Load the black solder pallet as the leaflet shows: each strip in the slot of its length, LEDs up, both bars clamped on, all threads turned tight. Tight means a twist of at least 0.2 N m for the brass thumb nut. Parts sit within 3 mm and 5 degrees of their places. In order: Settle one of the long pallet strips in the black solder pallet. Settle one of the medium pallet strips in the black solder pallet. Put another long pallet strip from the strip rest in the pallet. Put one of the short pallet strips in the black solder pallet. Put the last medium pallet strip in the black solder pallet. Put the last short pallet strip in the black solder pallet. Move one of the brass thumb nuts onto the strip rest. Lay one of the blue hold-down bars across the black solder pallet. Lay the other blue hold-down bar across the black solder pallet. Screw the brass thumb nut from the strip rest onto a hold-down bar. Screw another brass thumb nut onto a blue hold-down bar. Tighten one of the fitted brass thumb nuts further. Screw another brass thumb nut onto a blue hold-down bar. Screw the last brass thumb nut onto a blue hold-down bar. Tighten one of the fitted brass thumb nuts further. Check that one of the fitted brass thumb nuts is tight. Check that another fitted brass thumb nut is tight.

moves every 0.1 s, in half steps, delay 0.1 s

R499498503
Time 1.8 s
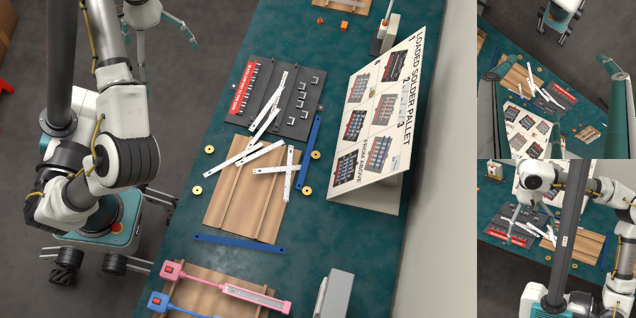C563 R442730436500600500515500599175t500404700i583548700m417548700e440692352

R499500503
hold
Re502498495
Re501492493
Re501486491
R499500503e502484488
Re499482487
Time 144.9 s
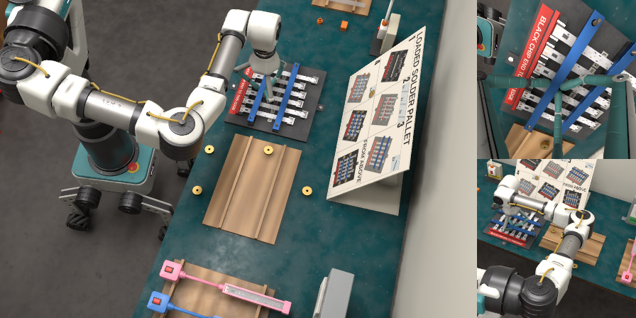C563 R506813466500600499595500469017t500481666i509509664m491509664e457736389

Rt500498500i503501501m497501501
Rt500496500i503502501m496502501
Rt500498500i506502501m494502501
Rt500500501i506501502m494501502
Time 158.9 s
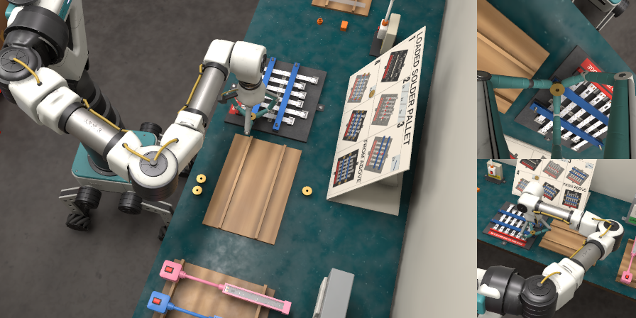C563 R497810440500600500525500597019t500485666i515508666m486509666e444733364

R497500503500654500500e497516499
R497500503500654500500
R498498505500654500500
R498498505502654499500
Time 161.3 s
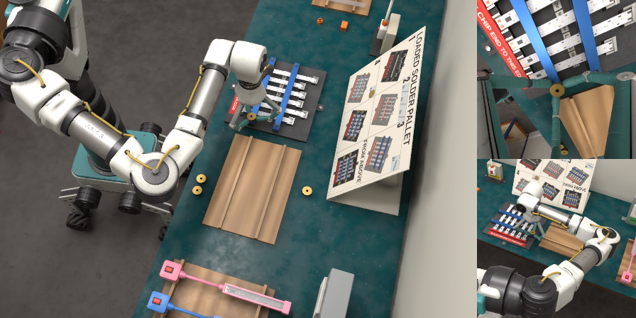C563 R497810440500600500543500410024t500483666i516510666m483509666e443742366

R499496503500338500500e502476495
R498496501500336500500i500500499
R498498501500336500500
R498498501500336500500t500498500i500500501e503478497
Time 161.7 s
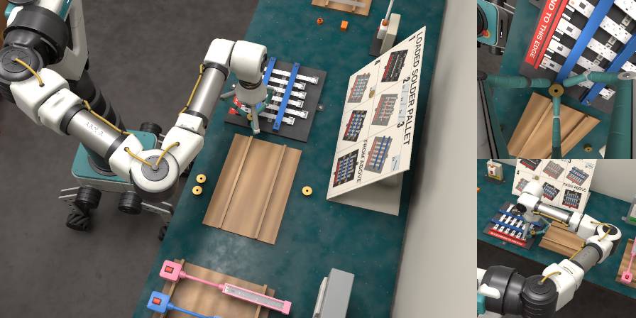C563 R497810440500600500597500477027t500481666i517510666m482511666e444738365

R498498501500336500500t500498501i501501502m500500501
R498498501500336500500
R499496503499336498500t500499501m499500501
R499496503499336498500i501500500e501482497
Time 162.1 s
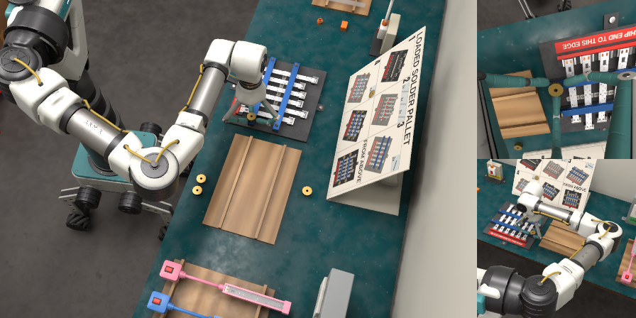C563 R497810440500600500579500561030t500479667i518511667m482511667e444735365

R498498501497336499500
R498498501498336501500
R498498501498336501500e502482499
R499498503498336501500
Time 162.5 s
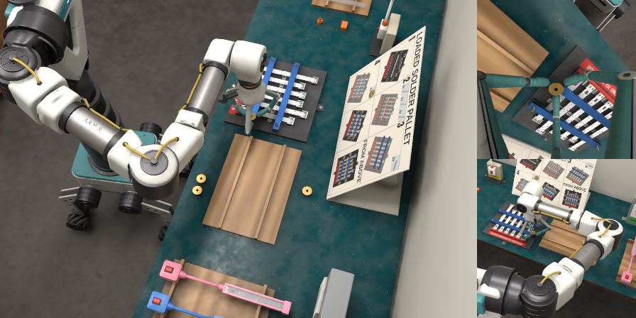C563 R497810440500600500501500600031t500479667i519511667m481511668e445733365

R499496503500336500500
R499496503500336500500
R498498501500336500500e501484497
R498498501500336500500
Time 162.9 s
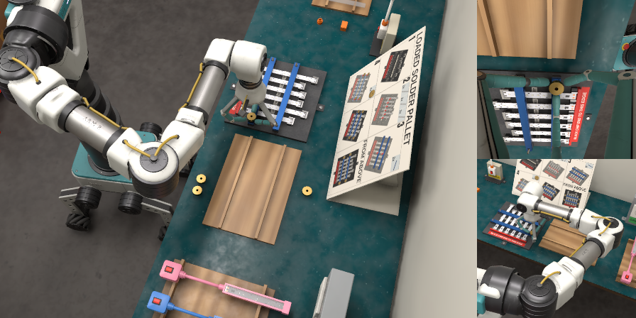C563 R497810440500600500423500563031t500479667i519511667m481511668e445730365

R498498501500338500500
R498496501498338501500
R498498501498336501500e503484501
R499498503500336500500
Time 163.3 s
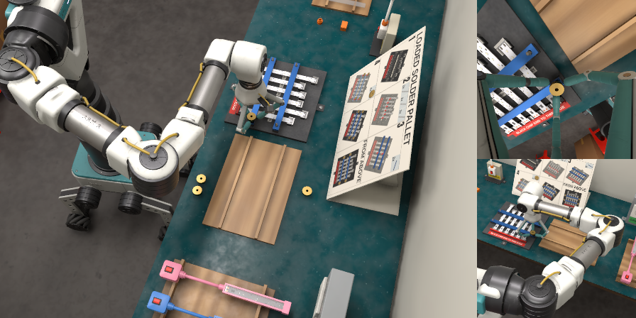C563 R497810440500600500402500480031t500479667i519511667m481511668e445728365

R499498503500344500500
R499496503500386500500
R498496501500434500500
hold
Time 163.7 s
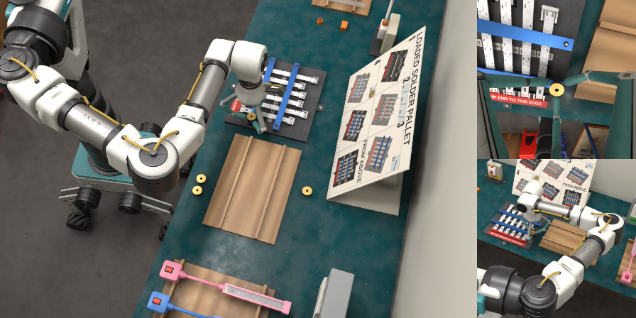C563 R497810440500600500444500417031t500479667i519511667m481511668e446726365

hold
hold
hold
R499498503500504500500t500503500i498499500m503499500
R499498503500514500500t500505500i496498500m505498500
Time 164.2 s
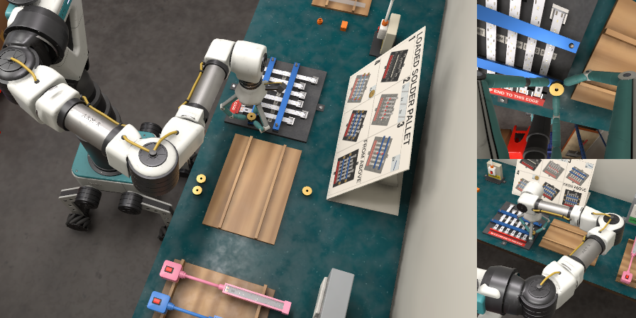C563 R497810440500600500450500413031t500479667i519511667m481511668e446726365

R499500503499554498500t500505500i496498500m504498500
R499498503499596498500t500505500i496498500m500499500e497506497
R499498503499628498500t500501499i499500499m501498499
R498498501500644500500t500505496i494496496m508495495
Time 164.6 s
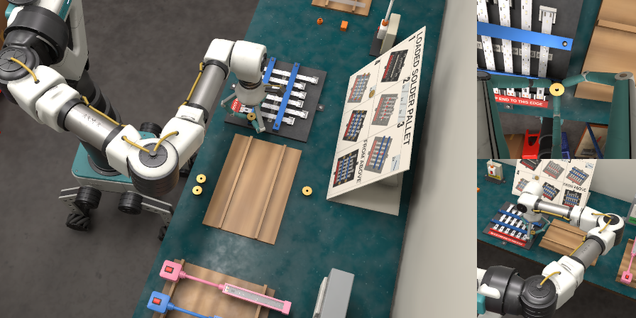C563 R497810440500600500432500427022t500484668i516509668m484509668e445727365

R496500502500650500500t500509494i488493493m513493493e497512497
R498498501500652500500t500513492i484491491m516492491
R498498501500652500500i484492491
R496496502500652500500m514493492e497510497
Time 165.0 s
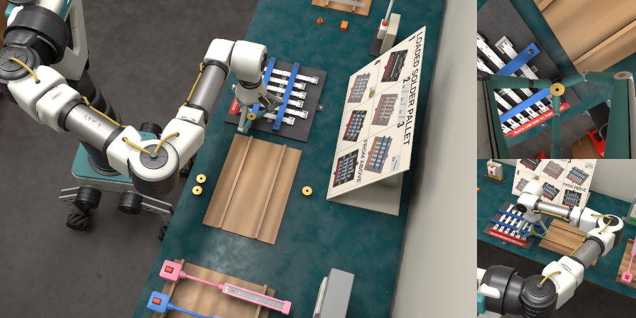C563 R497810440500600500400500498019t500485666i515508666m487507666e445728365

R496496502499654498500
R496496502499654498500
R497496503499654498500e497512497
R497496503501652497500
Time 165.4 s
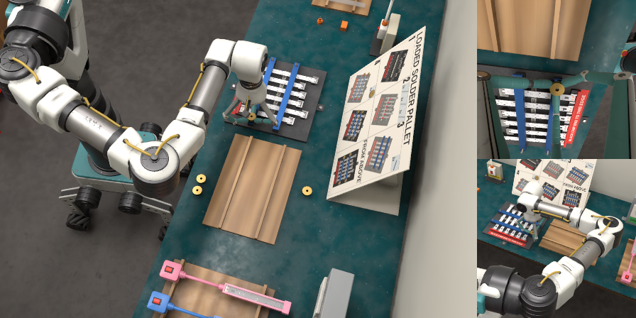C563 R497810440500600499432500573019t500485666i515508666m487507666e445730365

R497496503501652497500
R497496503499652498500
R497496503500652500500e498514501
R498496505500654500500
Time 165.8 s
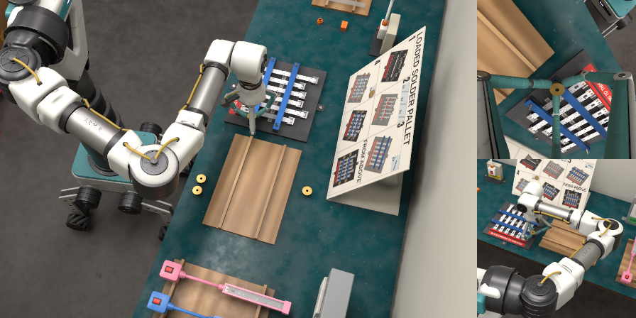C563 R497810440500600500508500600019t500485666i515508666m487507666e445733365

R498496505499654498500m514494493
R498496505499654498500e498516501
R498496505499652498500
R500496504499652498500
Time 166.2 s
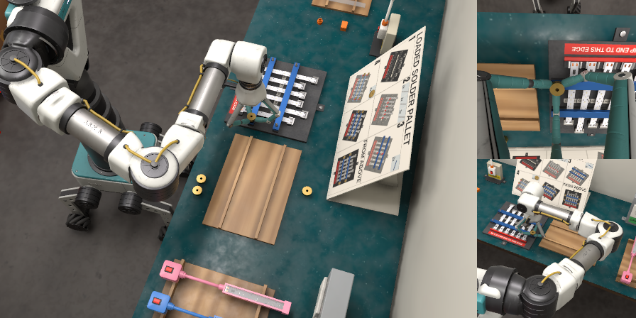C563 R497810440500600499580500560019t500485666i515508666m487507666e444735365

R500496504499652498500e496516502
R500496504499654498500
R500496504501654497500
R502498504502654499500e496518502
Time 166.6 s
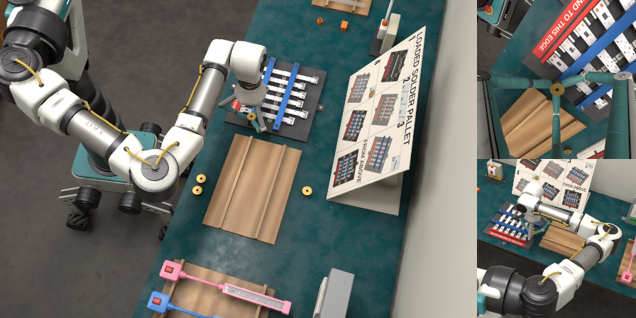C563 R496810440500600499598500482019t500485666i515508666m487507666e444738365

R502496504502652499500t500511494i484492491m515495492
R502496504500652500500
R502496504500654500500
R501498502500646500500e497520503
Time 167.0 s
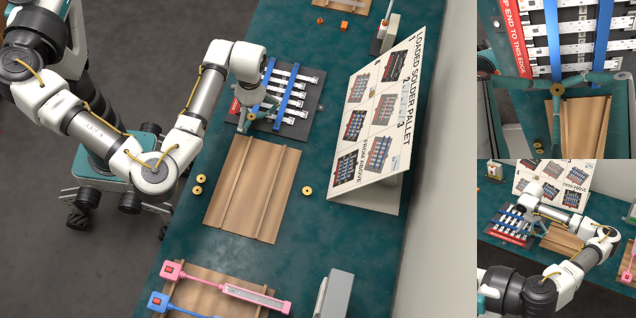C563 R496810440500600500552500415019t500485666i515508666m487508666e443741366

R501496502500608500500
hold
hold
hold
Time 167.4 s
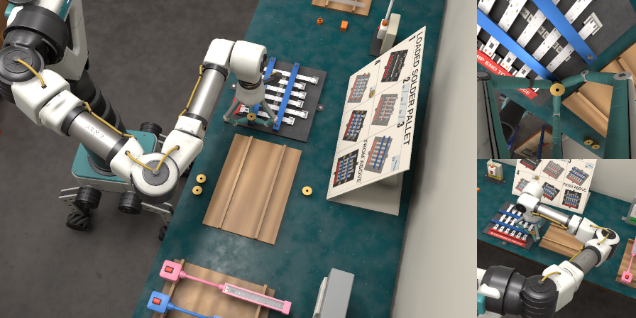C563 R496810440500600500491500400019t500485666i515508666m487508666e443744366

hold
hold
R500496500500496500500t500508496i487494493m511495495
R500496500500486500500t500503499i495498498m504498499
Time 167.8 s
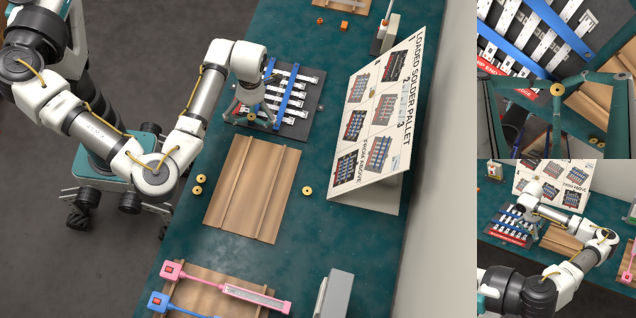C563 R496810440500600500486500401019t500485666i515508666m487508666e443744366

R500496500500446500500t500499500i500500501m500500501
R500498500500404500500i501500500m500501499
R500498500500370500500t500499499i502500499m500502499e502480495
R501498502500356500500t500498499i502501499m499502499
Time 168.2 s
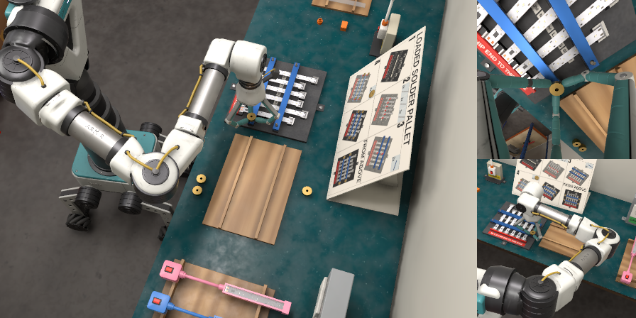C563 R497810440500600500518500402023t500483666i516509667m484508667e443743366

R499498503500350500500t500497500i503502500m499502500
R499498503500348500500i502501501m498501500
R498498501500348500500t500499500i501500500m499501500e502478495
R498498501498348501500m499501500
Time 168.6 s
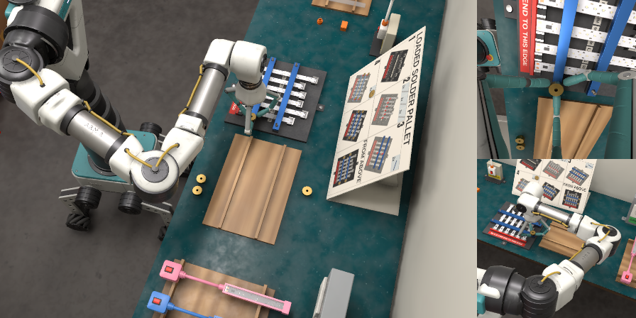C563 R497810440500600500584500446028t500480666i519510667m483510667e443740365

R498498501498348501500t500499501i500501500m499500500
R499496503498346501500
R499498503500346500500t500499501e500482496
R499496503500346500500
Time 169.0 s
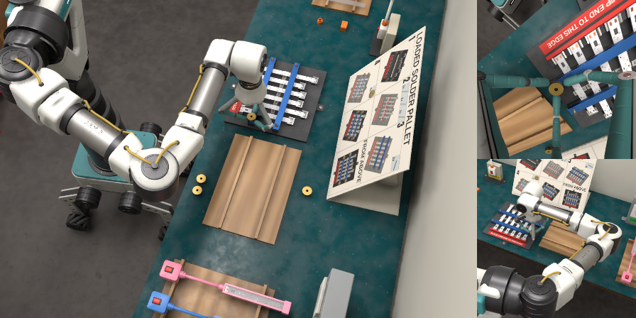C563 R497810440500600499597500526030t500479667i519511667m482511667e444737365

R498496501500348500500
R496498502498348501500
R498498501498348501500e502482499
R499498503498346501500t500499500
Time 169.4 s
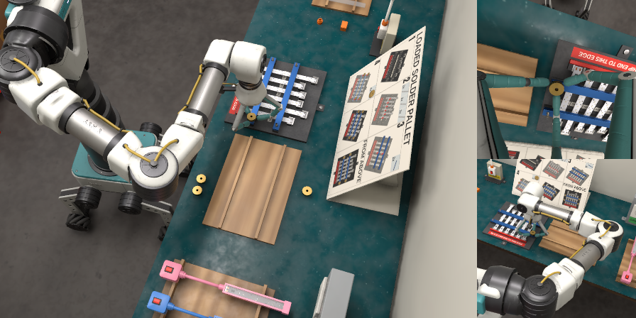C563 R497810440500600500545500589030t500479667i519511667m482511667e444734365

R499496503500346500500
R498498501500346500500
R498498501500348500500e501484497
R498496501498348501500
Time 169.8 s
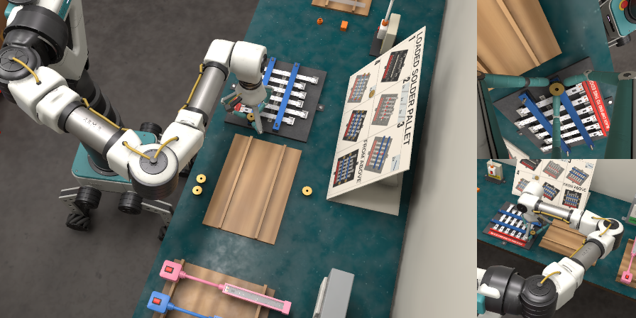C563 R497810440500600500464500593031t500478667i519511667m482511667e445732365

R499496503498348501500
R499498503500346500500
R499498503500346500500e502484499
R498498501500346500500
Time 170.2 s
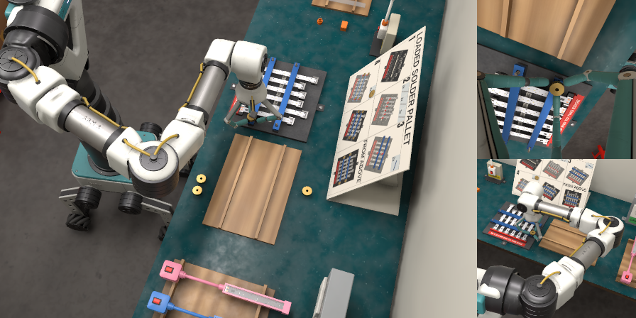C563 R497810440500600500406500535031t500478667i519511667m482511667e445729365

R498496501499348498500
R499498503500348500500
R498496501500348500500
R498498501500354500500e500488500
